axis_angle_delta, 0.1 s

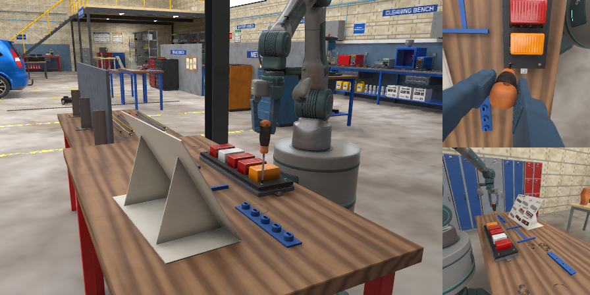R 394 188 1068, 0 -2 -100, -94 34 -1, 31. Base. Camera 1087 1058 1301, -50 -83 -25, -86 51 1

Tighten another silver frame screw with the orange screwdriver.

position: 0.0 0.2 0.0; rotation: 0.06 -0.05 -1.00 5.5; gripper: 2.1
base: 0.0 0.0 0.0
